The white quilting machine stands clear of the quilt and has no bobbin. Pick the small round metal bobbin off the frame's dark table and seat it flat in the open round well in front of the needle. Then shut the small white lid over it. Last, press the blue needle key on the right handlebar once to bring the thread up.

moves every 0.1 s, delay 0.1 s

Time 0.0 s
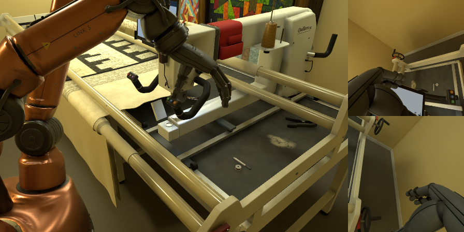C531 R507556369500600500599500487081t513490603i518589604m503590605r489590602e421546343 L477531467499600500401499513081t513510603i518411604m503411605r489410602e412542447

hold
Lm500501500
Li498500500m500516499r500509501
Li496500500m500537488r500536496
Li496500500m501548468r502554473
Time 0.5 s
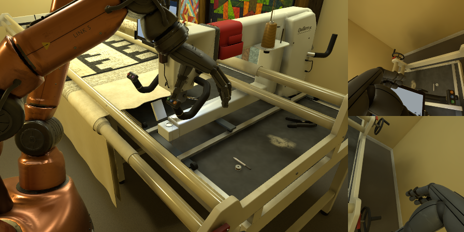C531 R507556369500600500599500487081t513490603i518589604m503590605r489590602e421546343 L477531467499600500401499513081t513510603i517411604m503419605r489415603e412542447

Li497500500m502537463r502546457
Lm502518472r502523461
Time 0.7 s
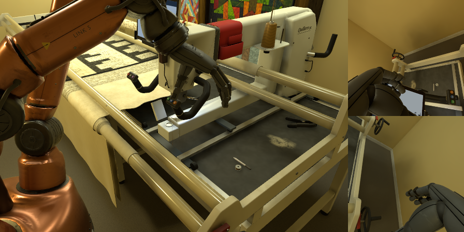C531 R507556369500600500599500487081t513490603i518589604m503590605r489590602e421546343 L477531467499600500401499513069t513510603i514411604m504446594r489444598e412542447

Lr501505479
Lm500502494
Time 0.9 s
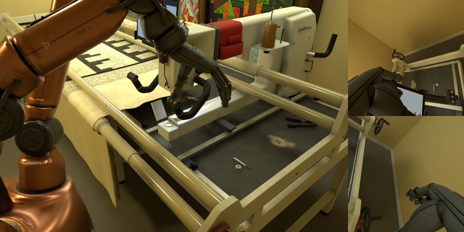C531 R507556369500600500599500487081t513490603i518589604m503590605r489590602e421546343 L477531467499600500401499513061t513510603i513411604m505463570r491467565e412542447

Lt500499500i500501500m500500495r500499495
L500501497500500501500t500489501i500511501
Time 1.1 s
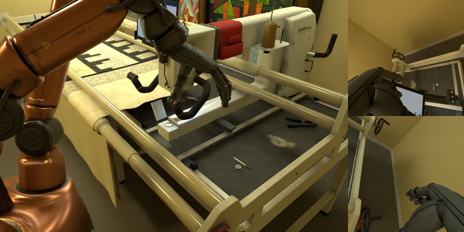C531 R507556369500600500599500487081t513490603i518589604m503590605r489590602e421546343 L477531467499600500401499513060t513511603i513411604m505464565r492467559e412542447

L502504491500499502500t500488501i500513501
L505510481499498504500t500485501i500515501
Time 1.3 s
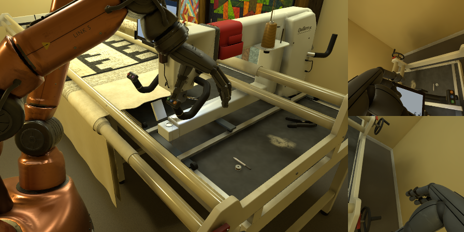C531 R507556369500600500599500487081t513490603i518589604m503590605r489590602e421546343 L477531467499600500401499513056t513508604i513414605m505464563r491466556e412542447

R499499499 L507516471498498507500t500493500i500502500
L511523464498496509500t500486500i500514500m500500499r500500499
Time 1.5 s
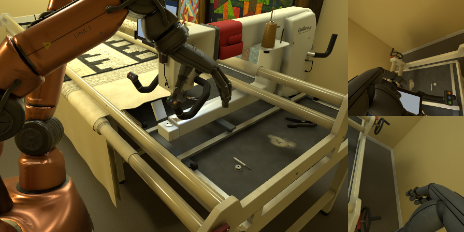C531 R507556369500600500599500487081t513490603i518589604m503590605r489590602e421547343 L478533463496600500401496511042t513499604i513424605m505464562r491466555e409541446

L515528460498495509500t500495500i500504500m500500501r501500500
L518532462497494509500t501482498i501518498m500500499r500500499
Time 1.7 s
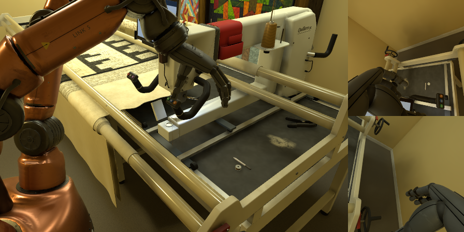C531 R507556369500600500599500487081t513490603i518589604m503590605r489590602e421546343 L480538455489599498401489509036t513494605i513427605m505464562r491466555e407540445

L521535466497493508500t500501500i500498500m500500501r500500501
L523538471497492506500
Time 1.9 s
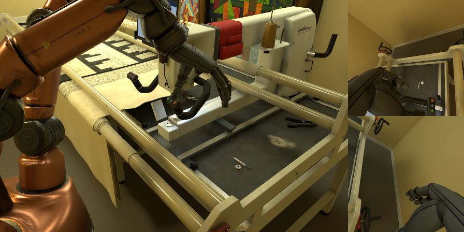C531 R507556369500600500599500487081t513490603i518589604m503590605r489590602e421546343 L483545447483598496402483505026t513488604i513434605m505464562r492466555e406540444

L525540475496491504500
L526542481496490503500
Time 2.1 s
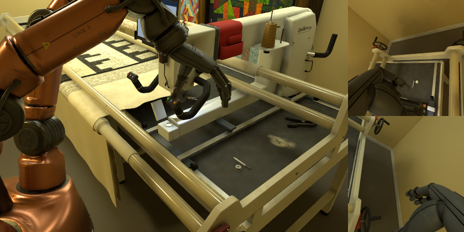C531 R507556369500600500599500487081t513490603i518589604m503590605r489590602e421546343 L488553440478597493402478499026t513487604i513434605m505464562r492466556e408540444

L528544486496490502500
L529544491496489500500t500501500
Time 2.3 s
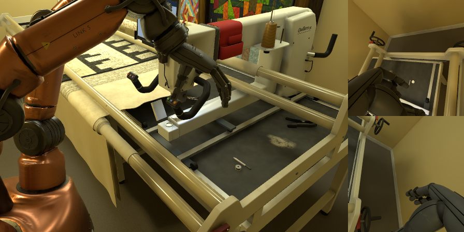C531 R507556369500600500599500487081t513490603i518589604m503590605r489590602e421546343 L494563436476596488403475493030t513490605i513431605m505464563r492466556e410540443

L530544495497488499500
L530543500497488498500
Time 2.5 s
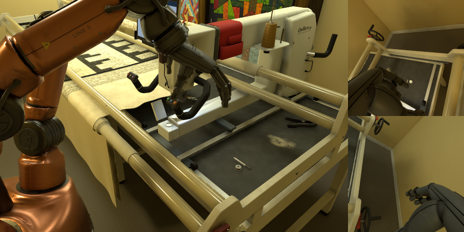C531 R507556369500600500599500487081t513490603i518589604m503590605r489590602e421546343 L500573433477596483404474486031t513490605i513431605m505464563r492466556e413541443

L530544503497487497500
L530544506498487496500
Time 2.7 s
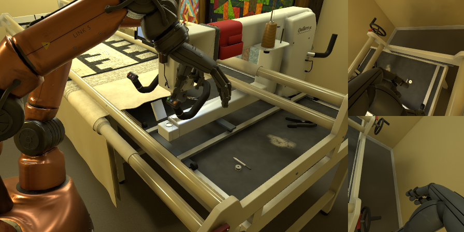C531 R507556369500600500599500487081t513490603i518589604m503590605r489590602e421546343 L507582433479596480406475478031t513491605i513431605m505464563r492466556e417542442

L530542508499488495500
L527538509499488495500
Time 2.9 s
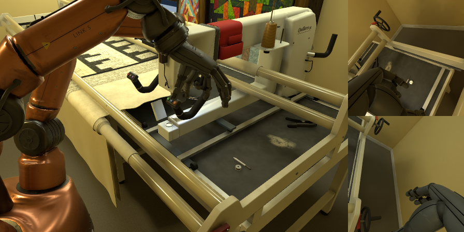C531 R507556369500600500599500487081t513490603i518589604m503590605r489590602e421546343 L514592434484596476408477469031t513491605i513431605m505464563r492466556e421543442

L523531509500490495500
L518525508500492496500
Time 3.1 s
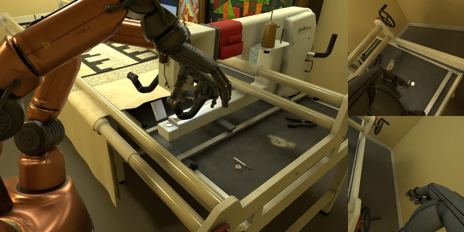C531 R507556369500600500599500487081t513490603i518589604m503590605r489590602e421546343 L520600436489596474410480461031t513491605i513431605m505464563r492466556e425545442

L515521507500493497500
L517525508501492496500
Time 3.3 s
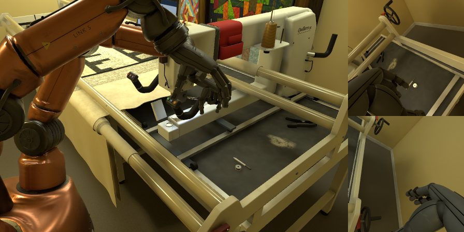C531 R507556369500600500599500487081t513490603i518589604m503590605r489590602e421546343 L525606437494596473412482456031t513491605i513431605m505464563r492466556e428547441

L523532511501490495500
L526538513500488495500
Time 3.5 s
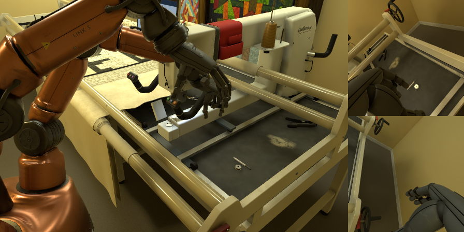C531 R507556369501600500599499487081t513490603i518589604m503590605r489590602e421546343 L528612439498596474414485451031t513491605i513431605m505464563r492466556e431549441

L528541515501487494500
L527543515501487494500
